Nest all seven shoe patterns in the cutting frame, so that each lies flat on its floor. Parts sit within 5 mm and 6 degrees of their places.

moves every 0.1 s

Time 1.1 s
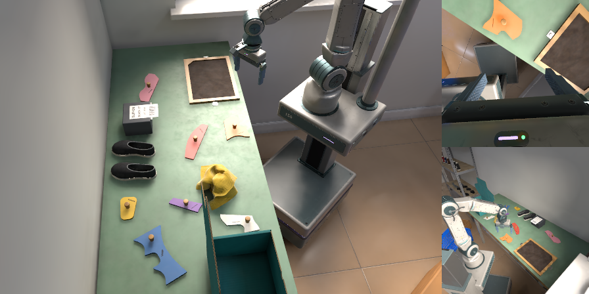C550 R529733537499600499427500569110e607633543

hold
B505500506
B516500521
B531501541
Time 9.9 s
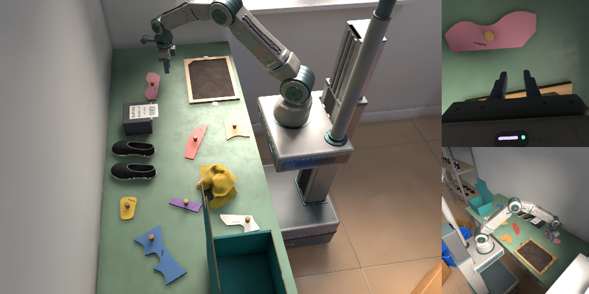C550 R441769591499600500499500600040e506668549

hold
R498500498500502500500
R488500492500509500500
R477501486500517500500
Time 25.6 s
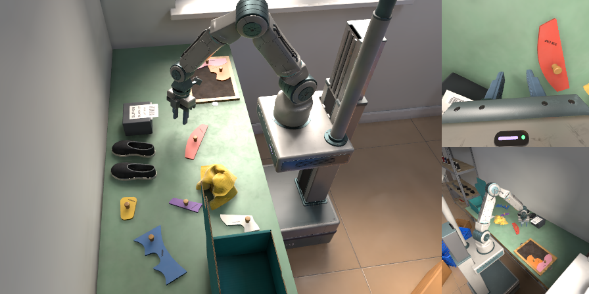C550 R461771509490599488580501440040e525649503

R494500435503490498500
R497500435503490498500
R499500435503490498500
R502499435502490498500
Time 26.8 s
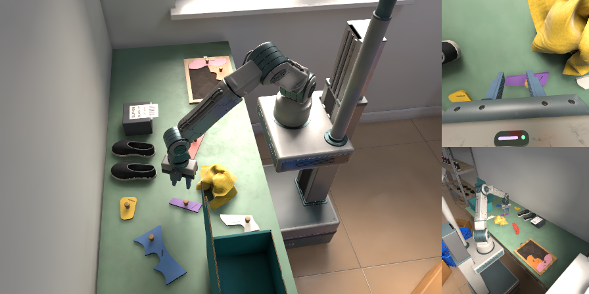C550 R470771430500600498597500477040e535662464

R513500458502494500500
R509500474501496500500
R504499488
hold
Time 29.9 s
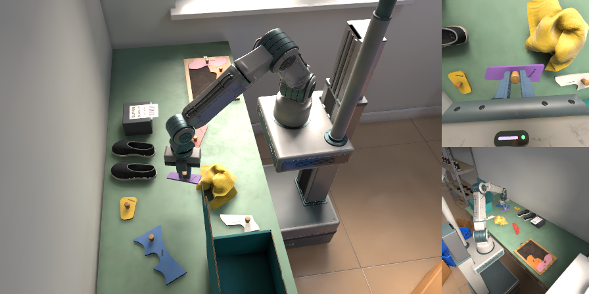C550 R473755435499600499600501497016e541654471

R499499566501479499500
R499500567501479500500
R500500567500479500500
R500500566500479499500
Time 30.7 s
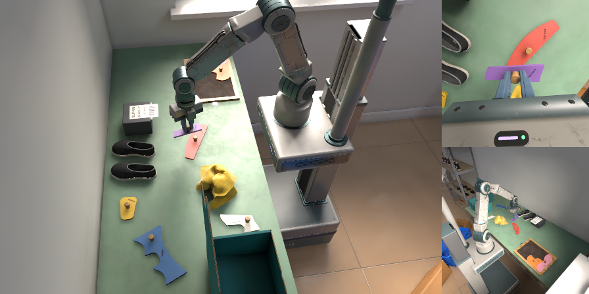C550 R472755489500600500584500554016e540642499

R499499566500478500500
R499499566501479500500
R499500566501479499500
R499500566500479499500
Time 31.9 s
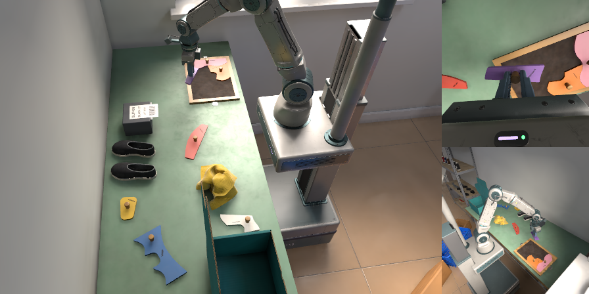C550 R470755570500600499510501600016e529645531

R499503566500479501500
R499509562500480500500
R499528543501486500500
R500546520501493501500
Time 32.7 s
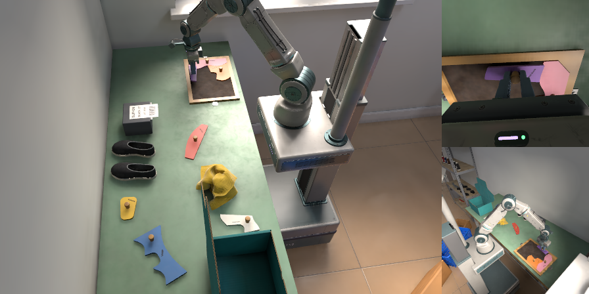C550 R470775596500600500482500598016e516658549

hold
hold
R500503500
R500506500500501500500
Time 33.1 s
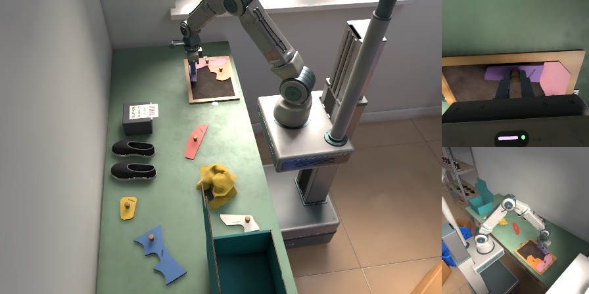C550 R470776596499600500482500598016e516659550

R500508500
R500508500
R500506500
R499505501
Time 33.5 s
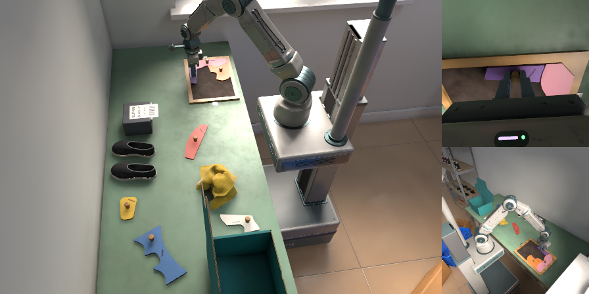C550 R470779596499600500483500598016e515660550

R498503502
R497501502
hold
hold
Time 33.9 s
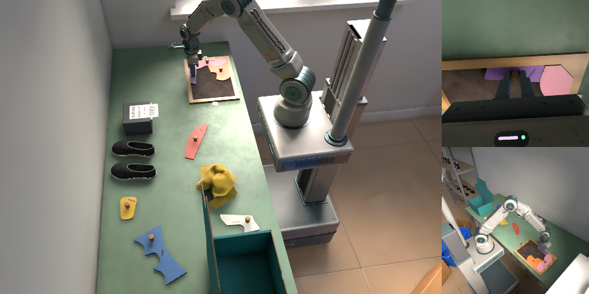C550 R469779597500600500482500598016e514661551

R499500500
hold
R499500500500500501513
hold
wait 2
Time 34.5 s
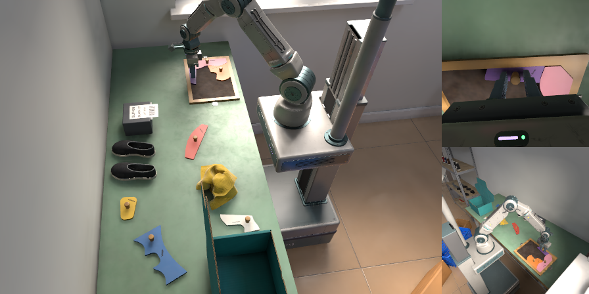C550 R469779597499600500482500598029e515661551

R500498500
R500486500
R501471498
R503456489501501500500e517477478
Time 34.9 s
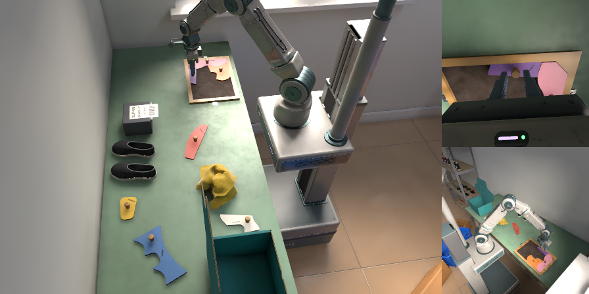C550 R469772596499600500482500598029e517658550

R507451477500502499511
R511459461500503499500
R516474449500504499500
R517488441500504499500
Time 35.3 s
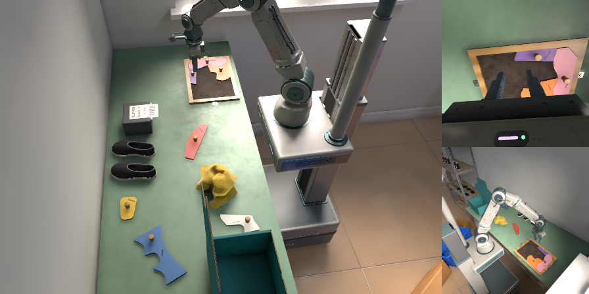C550 R474757579499600501487499599040e527647537

R518495439500504498500
R518499439500505498500
R518500439500505499500
R519500438500504499500
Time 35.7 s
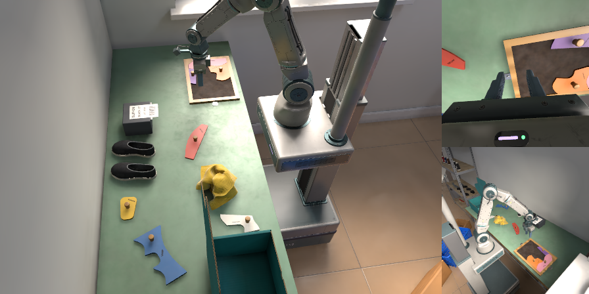C550 R481757554501600501493499600040e538640526

R519500438500504499500
R518500439500504498500
R518500439499505498500
R518500439499505499500
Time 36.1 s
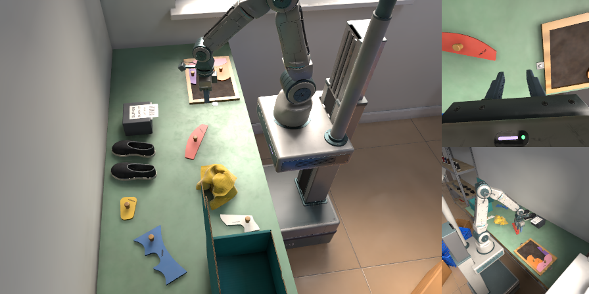C550 R489757529503600500500500600040e548637519

R518500439500505499500
R518500438500504499500
R518500438499504499500
R518500439499505499500
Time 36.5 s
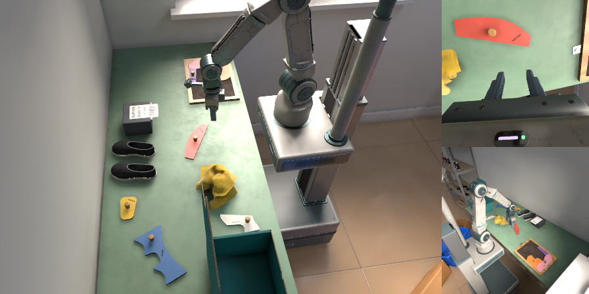C550 R497757504504600500506500600040e554635514

R518500439499505499500
R517500438500505499500
R518500438500504499500
R518500439499504499500
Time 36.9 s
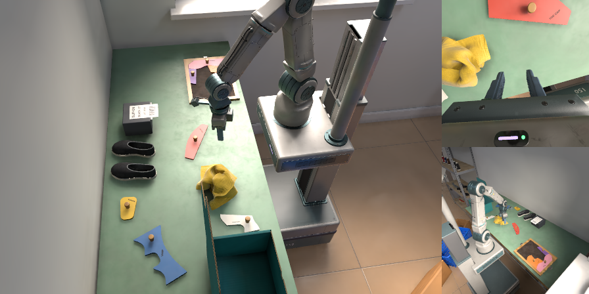C550 R504757478505600500512499599040e555636509

R518500439499505499500
R517500439499505499500
R517500438499505499500
R518500438499504499500
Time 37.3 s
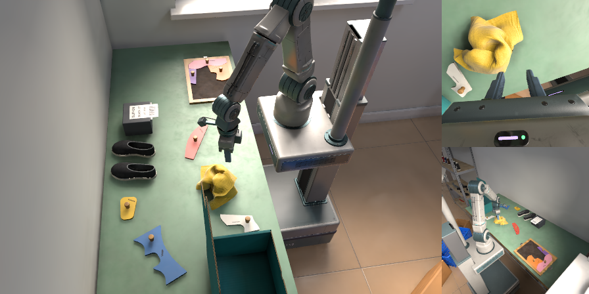C550 R511757453507600499519500598040e553638500

R518500438499504499500
R518500438499505499500
R517500438499505499500
R518502439499504499500
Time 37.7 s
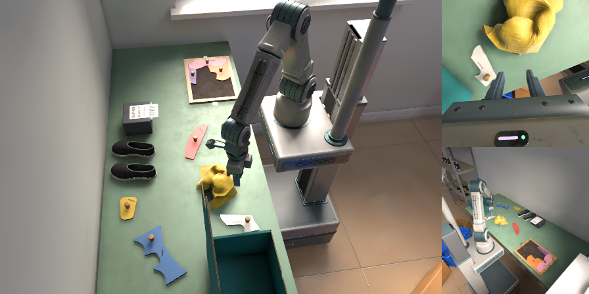C550 R519757428508600498525500597040e550642488

R517505440499504499500
R517515444499504499500
R514525451499504499500
R509531469
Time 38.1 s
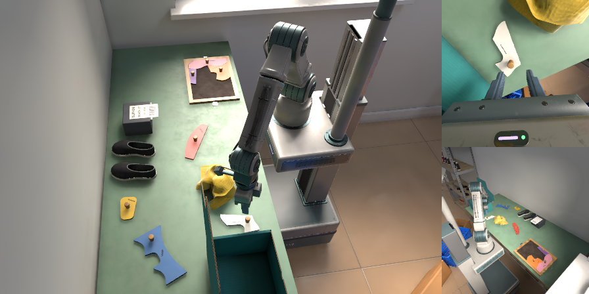C550 R526764406510599497530500595040e548650473

R504529486
R501518497
hold
hold
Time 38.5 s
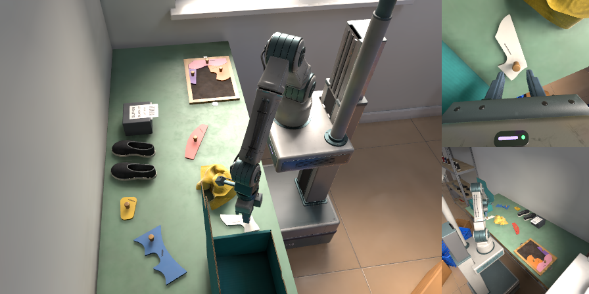C550 R526770404510599497531500595040e546654467

hold
hold
R500508501
R501516502500501500500
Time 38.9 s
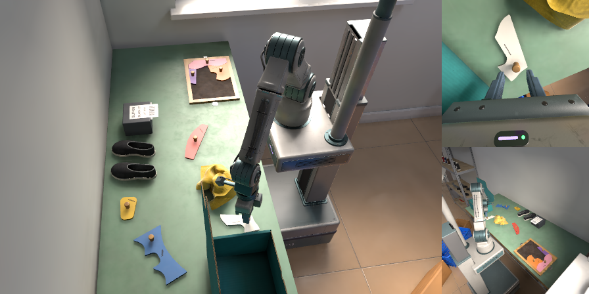C550 R526772404510599496531501595040e546655467

R501522502
R500521501
R500517501
R500510500
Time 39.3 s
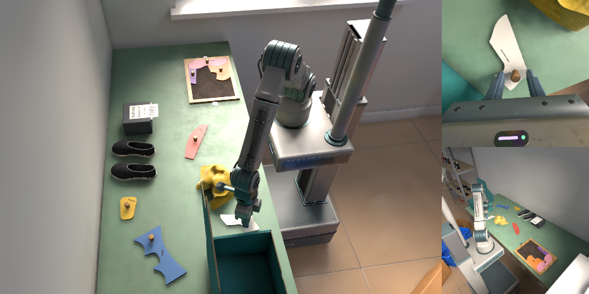C550 R526780405510599496531500595040e544658463

R500505500
R500501500
hold
R500499500500500500460
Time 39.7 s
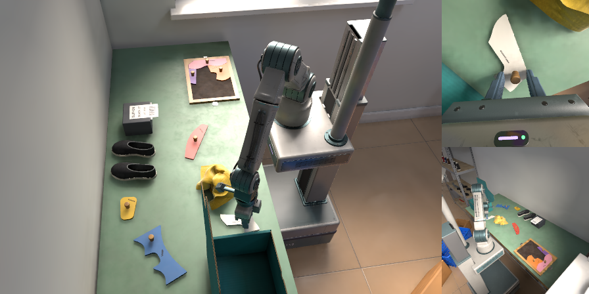C550 R526781405510599496531500595040e543659463

hold
R500500500
hold
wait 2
R500485500
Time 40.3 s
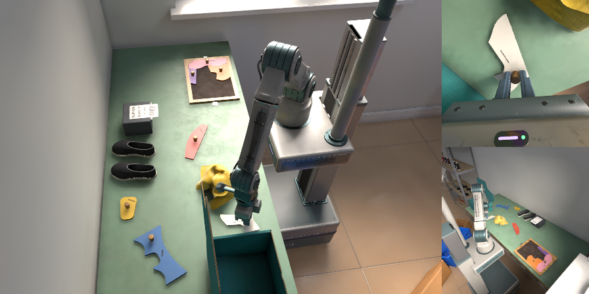C550 R526781405510599496531500595016e543659463

R500468500
R500449500
R499443504500499500500
R495451521500495500500
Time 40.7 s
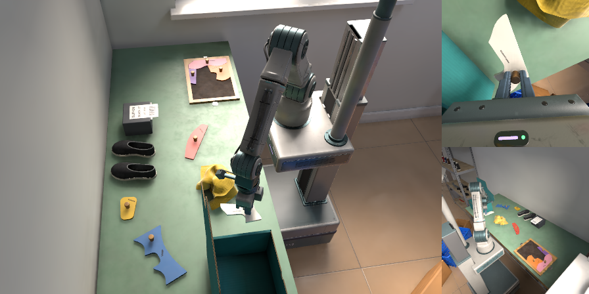C550 R526760406510599496530501595016e548651471

R490467542500490500500
R487483558501486500500
R486493563501485500500
R485499565501485499500
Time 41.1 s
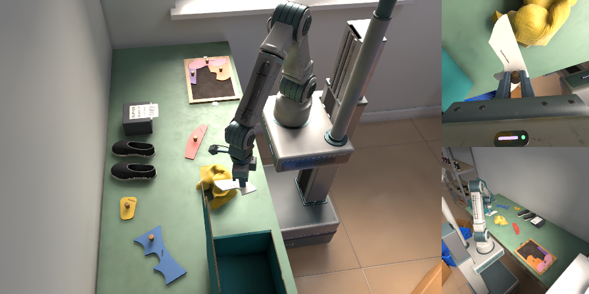C550 R521754428510599498512501599016e551642487

R485500566501485499500
R485500566500484500500
R485500566500484500500
R485500566501484500500
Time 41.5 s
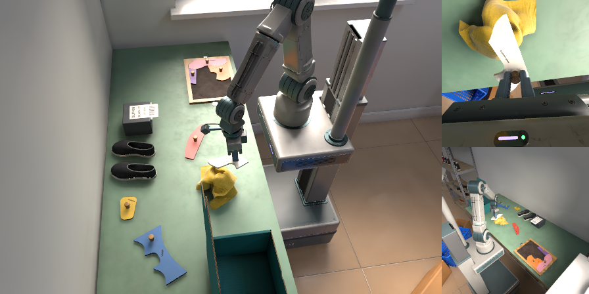C550 R515754455510599500490501599016e553637500

R484499566501485500500
R485499565501484500500
R485500566500484499500
R485500566500484499500
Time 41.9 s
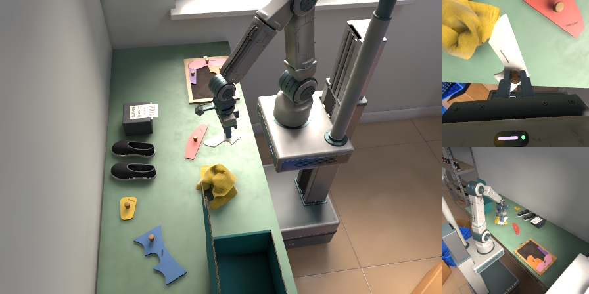C550 R508754482510599503468501595016e557635510

R484500566501485500500
R484500565501485501500
R484500565501484500500
R484500565500484500500
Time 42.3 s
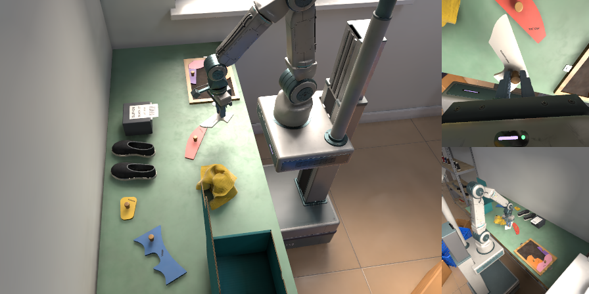C550 R502754509509599505448500585016e558634516

R484500566500484500500
R484500566501484500500
R483499566501484500500
R483500565501485500500
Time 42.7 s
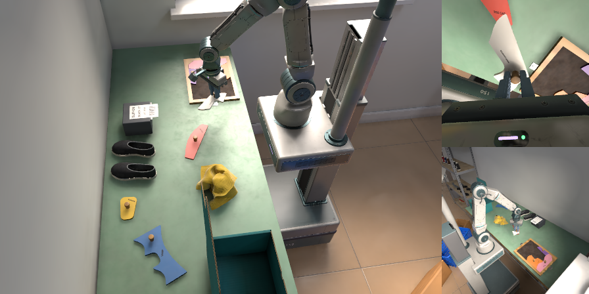C550 R496754535508599507431500572016e554635520

R483500566500485501500
R484500566500484501500
R484500566501484500500e475508513
R483500566501484500500e473510515
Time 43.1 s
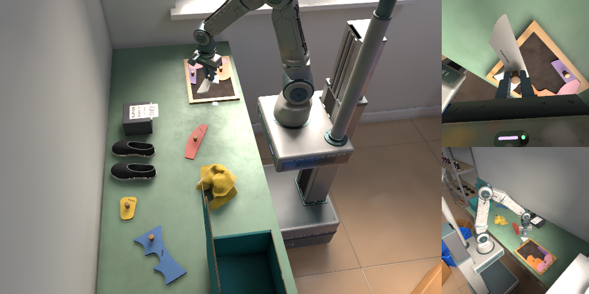C550 R490754562506599509417500555016e546637526

R483500565500484500500
R484500566500484501500
R484501565500484501500
R483503564501485501500
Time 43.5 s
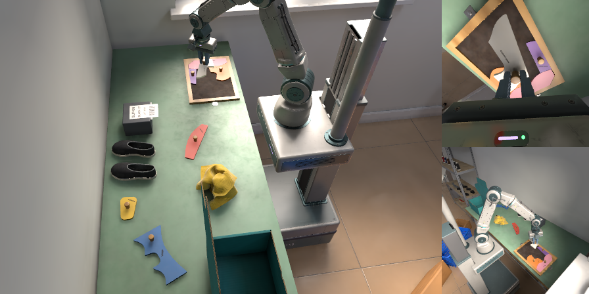C550 R483754589504599510406500535016e535643536

R484509561501486500500
R489528543500490500500
R495546521500494500500
R498549505
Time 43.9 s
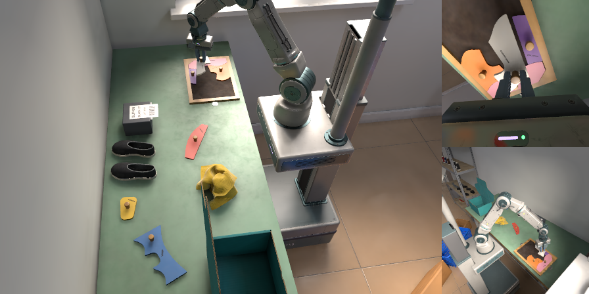C550 R479767604503599510403500524016e525652548

R499538499
R499521499
hold
hold
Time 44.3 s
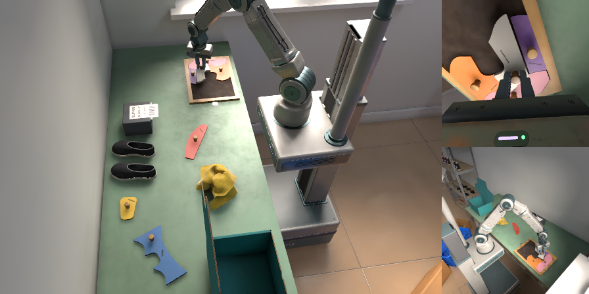C550 R479775604502599511403500523016e521656551

hold
hold
R501504500500500501500
R501508500
R501509500
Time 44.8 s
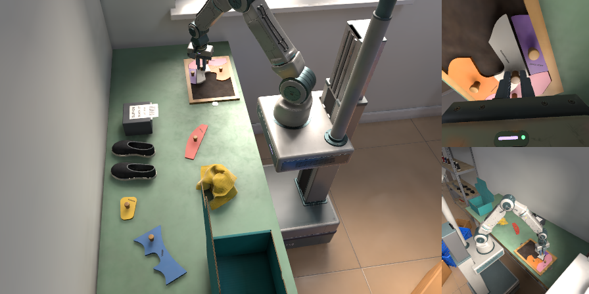C550 R479777604501599511403499524016e520656552

R500508500
R499506500
R499504501
R498502503
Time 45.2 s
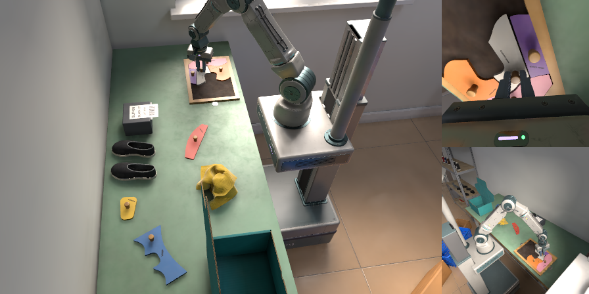C550 R479779604501599511403499524016e519658553

R497501503
R498501503
R499501501
hold
hold
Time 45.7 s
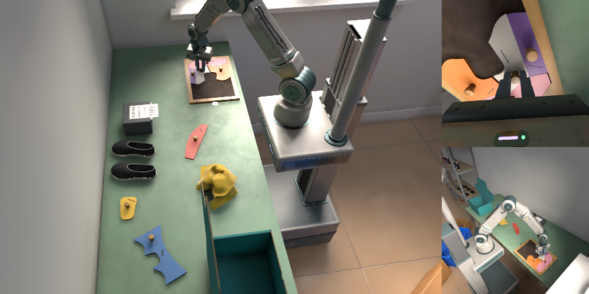C550 R478779605501599511403499524016e519658554

R500501500500500500513
hold
hold
hold
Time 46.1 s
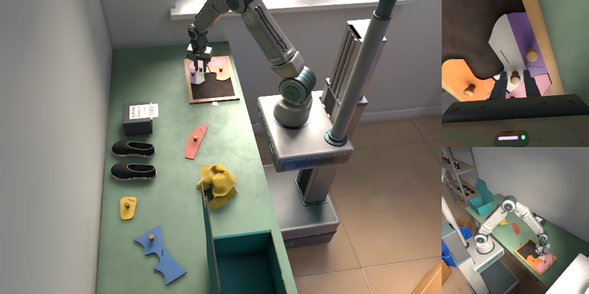C550 R478780605501599511403499524029e519658554

R500492500
R500477500e507490490
R499461493500501500500
R497451480499501500500
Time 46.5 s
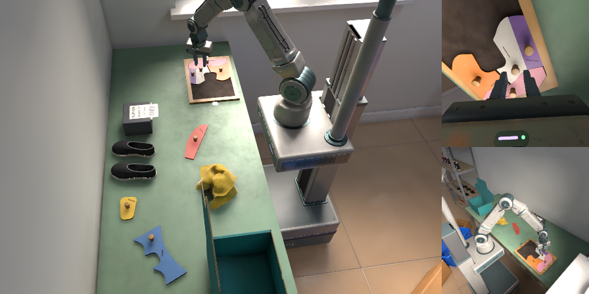C550 R478769603501599511403499524029e522655550

R494454465498502500511
R492466450498504500500
R490482439497505500500
R489493435497505501500
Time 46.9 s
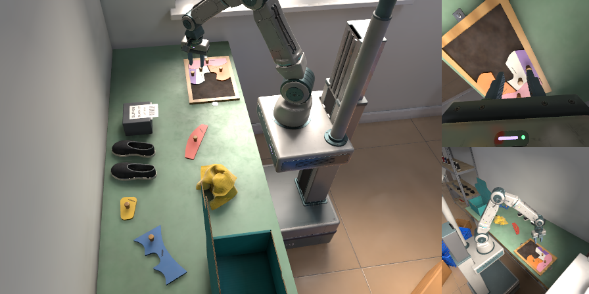C550 R475757582501600507404499529040e530646538

R488499434497504501500
R487501434497504501500
R486500434497504501500
R486500435496505501500
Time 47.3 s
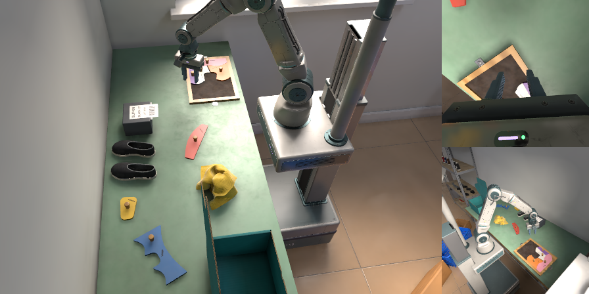C550 R469757556500600503406499535040e532643528

R485500434496505501500
R484501434497505501500
R483500434497505501500
R482500435497504501500
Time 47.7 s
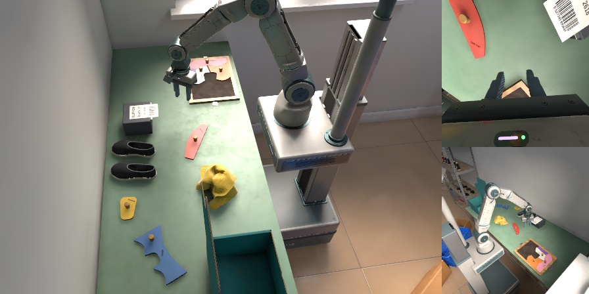C550 R463757528498600499409499542040e532643520

R482500436497504501500e492505476
R481500436497505501500
R480500435497505502500
R479500436497505502500
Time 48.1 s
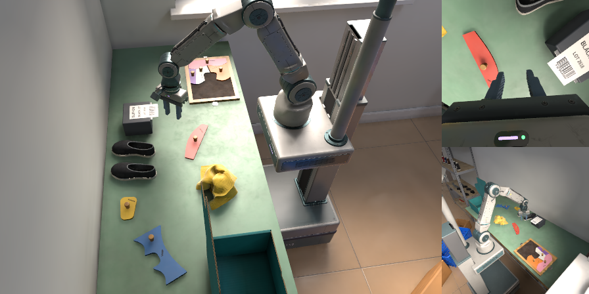C550 R455757502497600495412499548040e528646511

R479500436497504502500
R479500437497504502500
R478501437497505502500
R477500437497505502500
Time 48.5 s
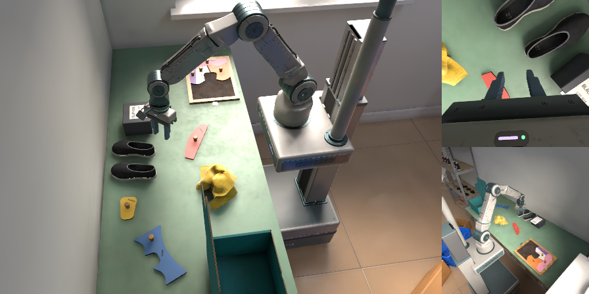C550 R446757476494599491416500554040e523651501

R476500437497504502500
R475500438497504502500
R475501438497505502500
R474500438497505502500
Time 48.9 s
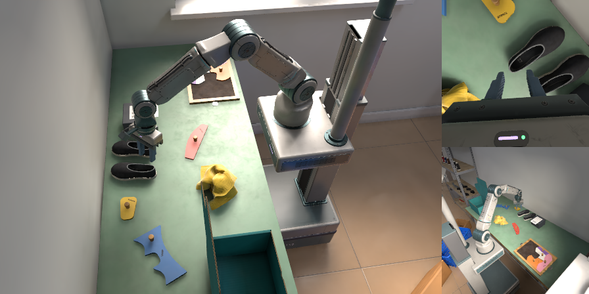C550 R436757450491599488419500559040e516660489

R474501438497505502500e484533467
R473502439497505503500e484538466
R473509441497504503500
R474519446498504502500
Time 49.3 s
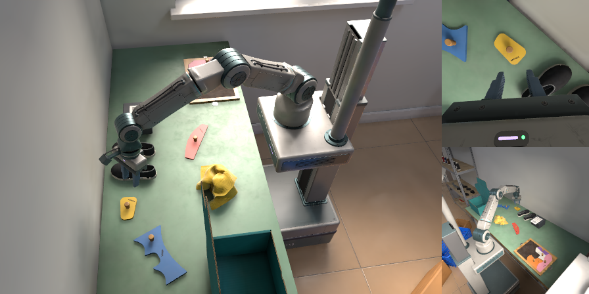C550 R426759426488598485423500564040e509676476

R480528459498503502500
R489533477
R496525491
R498512499
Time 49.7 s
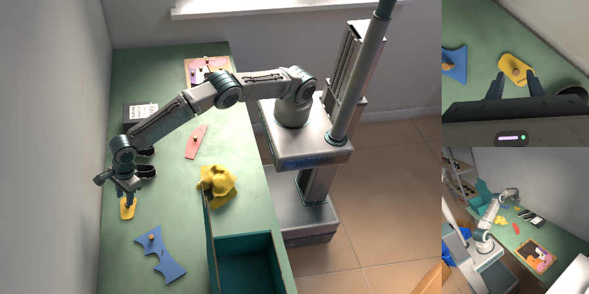C550 R422770416486598484424500566040e503691469

hold
hold
hold
hold
R500508501
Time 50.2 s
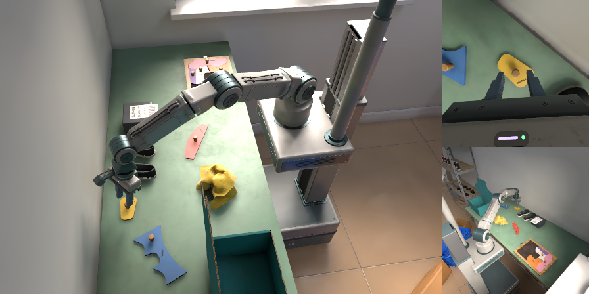C550 R422770417486598484424500565040e503691469

R500516501499501499500
R500522501
R500521501
R501516500
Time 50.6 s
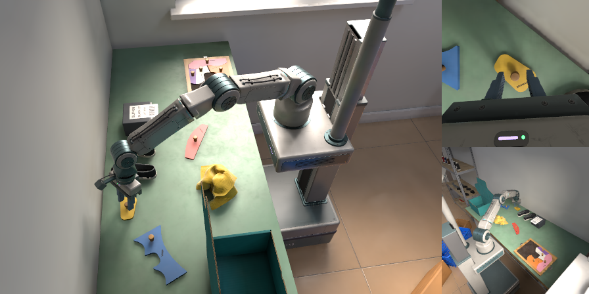C550 R421777417487598483425501566040e502694469

R501510500
R500505500
hold
hold
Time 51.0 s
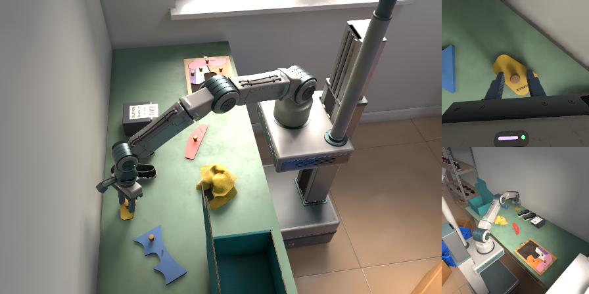C550 R421780417487598483425501566040e501696469

R500499500500500500460
hold
hold
hold
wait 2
